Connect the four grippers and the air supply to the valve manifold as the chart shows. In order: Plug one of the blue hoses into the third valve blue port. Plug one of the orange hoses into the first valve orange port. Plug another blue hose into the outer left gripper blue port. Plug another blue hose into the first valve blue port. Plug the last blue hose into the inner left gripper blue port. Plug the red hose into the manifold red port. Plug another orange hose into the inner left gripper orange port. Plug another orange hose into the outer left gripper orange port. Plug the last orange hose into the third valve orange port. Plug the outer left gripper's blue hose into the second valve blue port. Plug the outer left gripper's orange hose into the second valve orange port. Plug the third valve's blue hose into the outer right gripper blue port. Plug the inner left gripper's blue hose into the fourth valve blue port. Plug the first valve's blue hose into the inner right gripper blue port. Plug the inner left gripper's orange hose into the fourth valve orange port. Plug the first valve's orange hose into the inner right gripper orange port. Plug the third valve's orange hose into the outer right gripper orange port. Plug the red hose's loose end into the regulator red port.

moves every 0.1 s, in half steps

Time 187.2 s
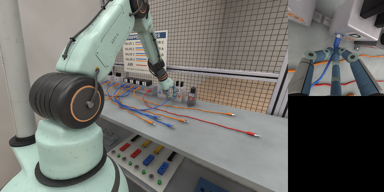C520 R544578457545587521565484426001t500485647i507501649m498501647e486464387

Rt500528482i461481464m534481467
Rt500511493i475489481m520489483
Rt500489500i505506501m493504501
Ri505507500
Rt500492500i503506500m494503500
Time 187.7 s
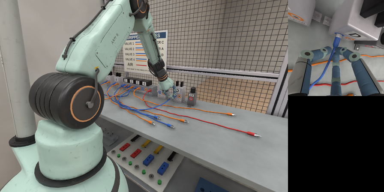C520 R544578456545587521565484426007t500480647i509502649m496502647e486465387

Ri499502498
hold
hold
hold
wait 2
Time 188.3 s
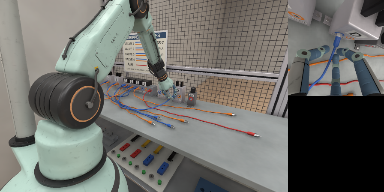C520 R544578456545587521565484426015t500474647i508505647m491505647e486464386

R496478496
R491456487500502500500
R478446476500512500500
R467452467502524502500
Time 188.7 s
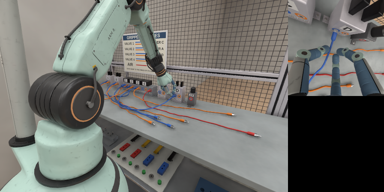C520 R540569452546587519561484422015t500474647i508505647m491505647e483459382

R459474462502534502500
R457496460502542502500
R455506460504544502500
R455508462504544502500
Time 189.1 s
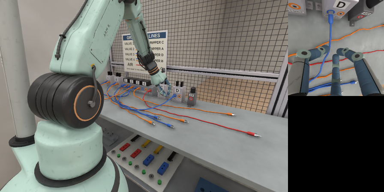C520 R531568443549587507534488407015t500474647i508505647m491505647e477455379

R455510460502546502500
R457508460502546502500
R457508462502544502500
R455512460504544502500
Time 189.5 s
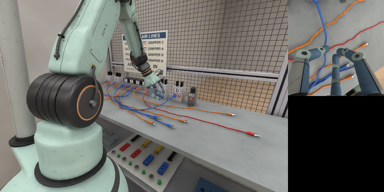C520 R522569435548587494505490401015t500474647i508505647m491505647e473454379

R455514460504546502500
R457514460502546502500
R457516460502544502500
R457516460504544502500
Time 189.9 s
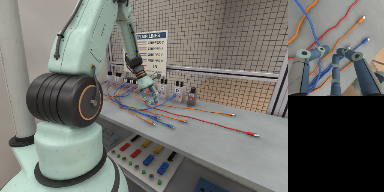C520 R512572426543588481471493404015t500474647i508505647m491505647e471454380

R457516462504544504500
R461516465502540504500
R470512471502532502500
R480508480502524502500
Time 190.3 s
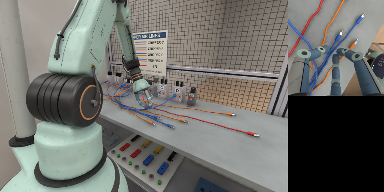C520 R503576418534590471443495418015t500474647i508505647m491505647e470454380

R489504489500512502500
hold
R500500500500500500500
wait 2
R517508489502502504500
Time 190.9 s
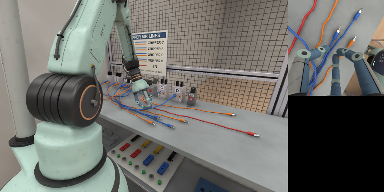C520 R502576417532590470440495420015t500474647i508505647m491505647e470454380

R534518477505502508500
R545524470507504511500
R545526470507504509500
R532532479505502506500
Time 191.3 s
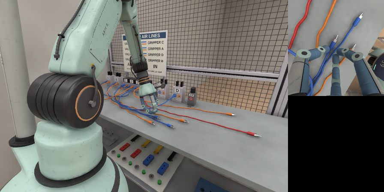C520 R510581411525593474438494421015t500474647i508505647m491505647e476454378

R515532491
R511524507502500500500
R513516517
R502508518
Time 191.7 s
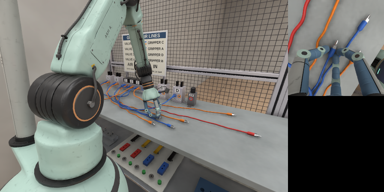C520 R513587412524594475438495422015t500474647i508505647m491505647e479457381

R487504517
R475502514
R471500512
R475506510
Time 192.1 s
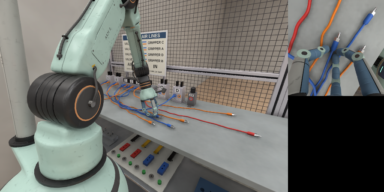C520 R509587415524594475438495421015t500474647i508505647m491504647e477458383

R483510507
R490510503m499501501
Rt500498501m497502502
R498508500t500497501m495503502
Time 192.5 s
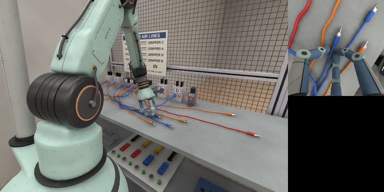C520 R507588416525594476438496422013t500475646i509505647m494504646e476458384

Rt500496501m493504503
Rt500495502m491505504
Rt500503501i495497499m502498501
hold
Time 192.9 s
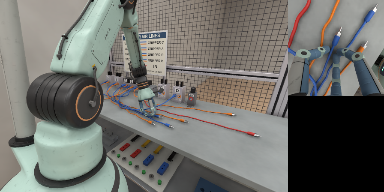C520 R507587416525594476438496422013t500475646i508505647m493504646e476458384

Rt500504501i495497500m503498501
Rt500505500i494497499m504497500
Rt500505500i493496498m504497500
Rt500505500i492497498m504497500
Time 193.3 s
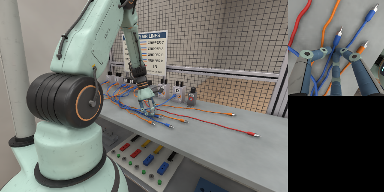C520 R506587416525594476438496421006t500480646i508502649m496502647e476458384

Rt500505500
Rt500505500
Rt500506500
Rt500506500
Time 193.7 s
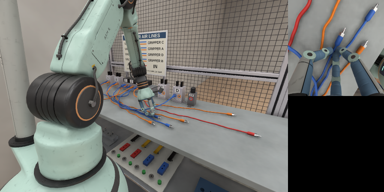C520 R506587416525594476438496421003t500483647i508502650m497502648e476458384

Rt500507500m503498499
Rt500509496i482492490m512493493
Rt500519489i470485478m524485481
R500508496t500528482i461479464m534479467
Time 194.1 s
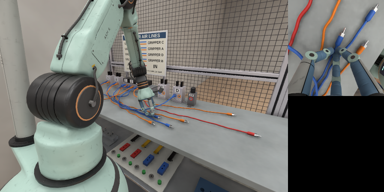C520 R506587416525594476438496421001t500485647i507502650m497502648e476458384

R502500496t500529481i460480462m535480465
R502490498
R502480498t500528482i461480464m534481467
R500472498t500522487i467484473m528484476
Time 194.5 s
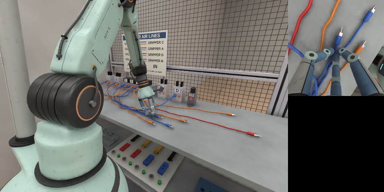C520 R507585416524594475438495421000t500486647i507501650m497501648e475457382

R500466500t500516491i474488481m521488484
R502464500t500514493i476489484m519489486
R500470500
R500484500
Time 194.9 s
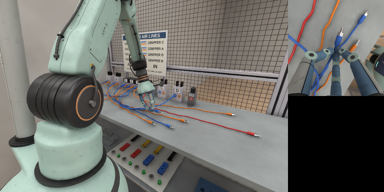C520 R507578416524594475438495422001t500486647i507501650m497502648e474453378

hold
hold
hold
R493490515500490500500
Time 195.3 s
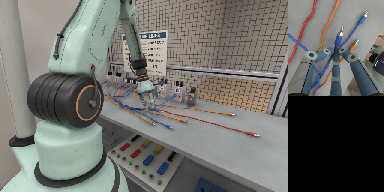C520 R507577416524594475438495422001t500486647i507501650m497502648e474453378

R485480533500480498500
R478470550500470496500
R473466560500464496500
R470466566500462496500
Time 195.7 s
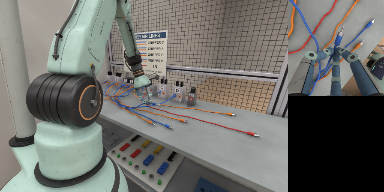C520 R503572425530593480453496412001t500486647i507501650m497502648e470452378

R470468566500460498500t500516492i474488482m521488485
R472472566500460498500t500519490i471486479m524486481
R470476566502460496500t500521488i468484475m527484477
R470482566502460496500t500524486i465483471m530483474
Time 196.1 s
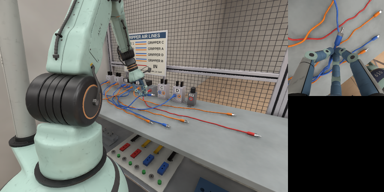C520 R497565441537592492485497401000t500486647i507501650m497502648e465452380

R470488566500460496500t500526484i463482467m533481470
R472494566500460496500t500528481i461480462m535480465
R472498568502460496500
R470504570502460496500t500528482i461480463m535480466
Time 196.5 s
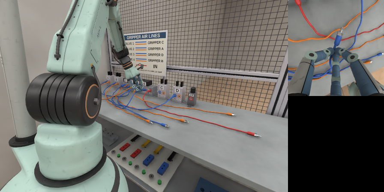C520 R491563457541591504516497401000t500486647i507501649m497501648e462455384

R468508570502460498500
R470512574502460498500
R470514576502460496500
R470520576502460496500
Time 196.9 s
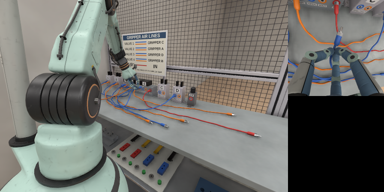C520 R484566474540590517545497411000t500486647i507501650m497501648e459461391

R474524574502462496500
R486530567500466496500
R499534556500472498500
R511532541502482500500
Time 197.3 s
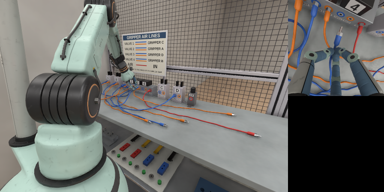C520 R481572489537589526566495425000t500486647i507501650m497501648e458469399

R516528527502488500500
R511516513502494500500
Rt500526484i463482466m533482469
Rt500520489i469486476m527485479
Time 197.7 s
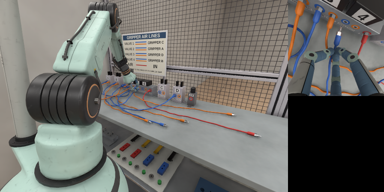C520 R483576493535589529570495429000t500487647i507501650m497501648e460473401

R500500500t500514493i476490484m519489486
hold
R502500502m520489486
R510502505496504502500
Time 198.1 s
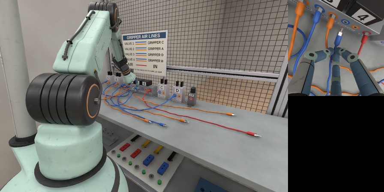C520 R483576493535589529570496429001t500486647i507501650m497502648e460473401

R513504507494506505500
R513504509494504505500
R509500507496504504500
hold
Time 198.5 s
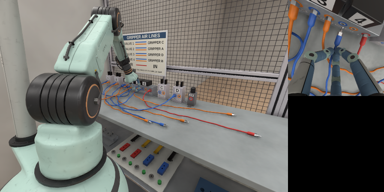C520 R485576494533591524568495427001t500486647i507501650m497502648e461476404

R502500500
hold
hold
R500502504
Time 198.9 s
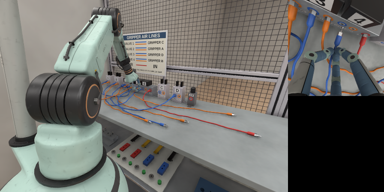C520 R486576494533591523567495426001t500486647i507501650m497502648e461476404

R497502508
R500502506
R502504504
R504504502
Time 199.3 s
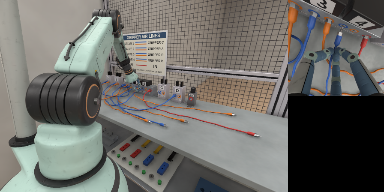C520 R486577495533591523567495426001t500486647i507501650m497502648e461478405

R504504502
R504504504
R504504504
R504502504
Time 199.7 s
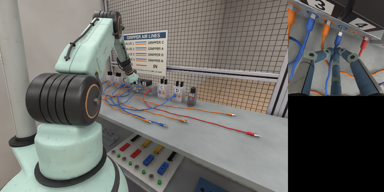C520 R487578496533591523567495426001t500486647i507501650m497502648e462479405

R503498506
R504498504
hold
Rt500516492i474488482m522487484
Rt500519490i471486479m525486481
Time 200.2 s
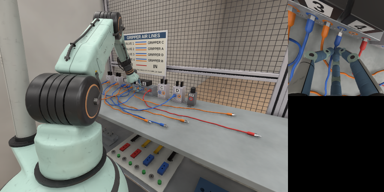C520 R487578497533592523567495426000t500486647i507501650m497502648e462479406

Rt500522487i467484473m529483475
R503500508t500525485i464482469m532482471
R509500513t500527483i462481465m534480467
R513500515t500528482i461480463m535480466
R513502515
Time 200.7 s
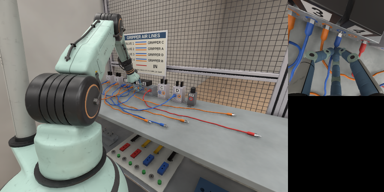C520 R488578498533592523567495426000t500487647i507501650m497502648e462481407

R514500519
R516500521m535480465
R513502515
Ri461480463
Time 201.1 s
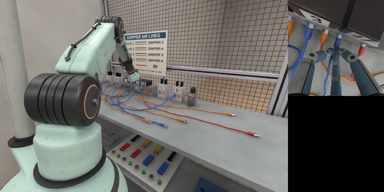C520 R489577500532592523567494426000t500487647i507501650m497502648e463483408

R505502506
R500502498
R497504494
R495502492
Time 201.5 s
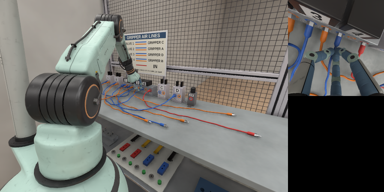C520 R489577499533592523567495426000t500487647i507501650m497502648e463481407

R495502494
Rt500525484i463482467m533481469
Rt500526483i462481465m534481468
Rt500527482i461480463m535480466
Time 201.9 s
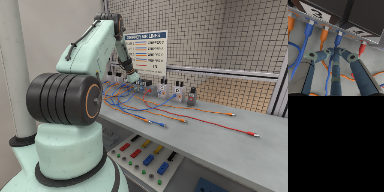C520 R489577498533591524567495426000t500487647i507501650m497502648e462480406

Rt500521487i466483470m530483472
Rt500488500i501504499m496502500
Ri506507501m493504501
Rt500489500i505506500m493504500
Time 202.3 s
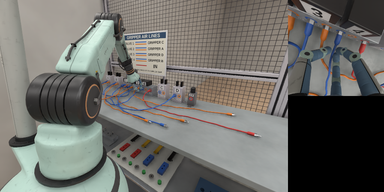C520 R488578498533591524567495426011t500477647i510504650m494504648e462480406

Ri501503498m496502499
Ri498500497
Ri498499498
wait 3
R495476494
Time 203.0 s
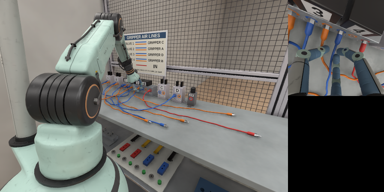C520 R488578498533591523567495426015t500474647i509505647m492505646e462480406

R491452483500502500500
R495446463500510500500
R503454442500520500500
R513476421498530500500
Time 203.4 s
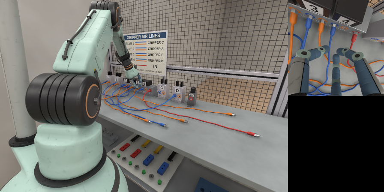C520 R487568492534591522563495423015t500474647i509505647m492505646e461470399

R520496405498538498500
R522506402498542498500
R524508402498544500500
R524510402498544500500
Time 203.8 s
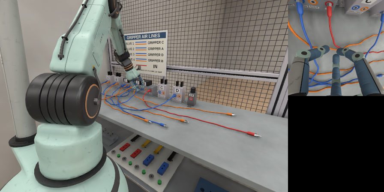C520 R492567469540591510535495406015t500474647i509505647m492505646e462461391

R524510402498542498500
R524508402498542498500
R524508402498544500500
R524510404498542500500
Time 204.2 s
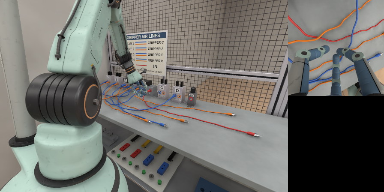C520 R497569447542591497504495400015t500474647i509505647m492505646e464455384

R524512404498542498500
R524514406498540498500
R524514408498540500500
R524514408498540500500
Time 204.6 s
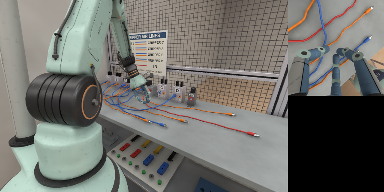C520 R502572425540590484474495404015t500474647i509505647m492505646e467451377

R524514410498538498500
R521514411500538498500
R521514415500536500500
R518512431498530500500
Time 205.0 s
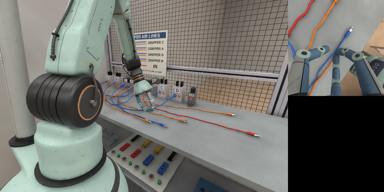C520 R506575405534590474448495415015t500474647i509505647m492505646e471448372

R512508449498522500500
R506504474498512500500
hold
hold
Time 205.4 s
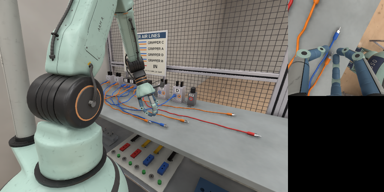C520 R508576398532590469439495421015t500474647i509505647m492505646e472448371

hold
hold
R509518491504500504500
R519536484509500511500
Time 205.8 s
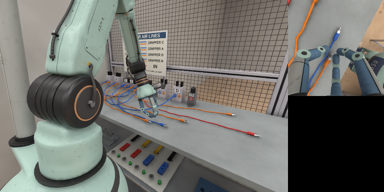C520 R509579397529591471439495421015t500474647i509505647m492505646e473448371

R521542484509500511500
R517540489507500509500
R508536495
R502530498502500502500
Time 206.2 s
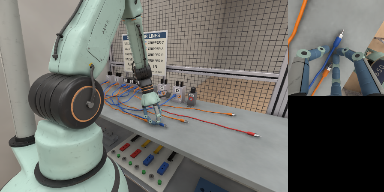C520 R512587395524594475439495421015t500474646i509505647m492505646e479451374

R498516500
Rm498500501
Rt500498502m497500503
Rm495500503
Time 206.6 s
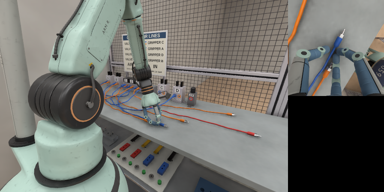C520 R512587395525594476439496421013t500474646i509505647m493504646e479452374

Rt500503501i495497500m502498501
Rt500505500m503498500
hold
Rt500505500
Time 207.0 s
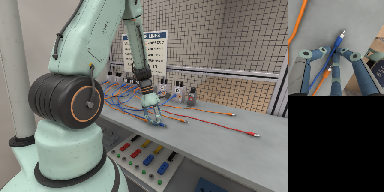C520 R512587396525594476439496421009t500477646i508503648m495503646e479452374

Rt500504500
Rt500504500m501499500
Rt500504500
Rt500504500i492497498m504497500
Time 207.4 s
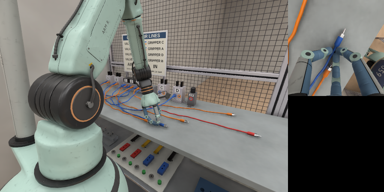C520 R511588396525594476439496421005t500482646i508503649m496503646e479452374

Rt500504501
hold
Rt500505500
Rt500506500
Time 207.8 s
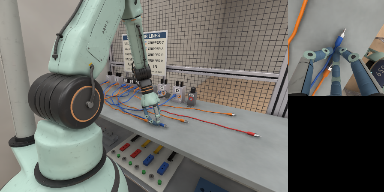C520 R511587396525594476439496421003t500484647i508502650m497502648e479452374

Rt500502499
R500508496t500512494i479490487m515491490
R500502494t500522488i467483474m527484478
R502494496t500529482i461479463m534480466
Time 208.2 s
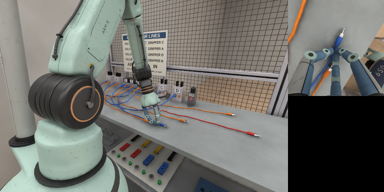C520 R511587395524594476439495421000t500486647i506501649m497502647e479452374

R502482498i461480463
R500472500t500522487i466483472m529483475
R500466500t500516491i473487480m523487483
R500464500t500513493i477489484m519489487
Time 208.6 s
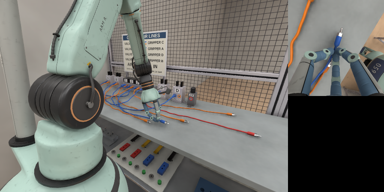C520 R512581395524594475439495421000t500486647i507501649m497502648e477449370

R500466500
R500482500
R500494500
hold
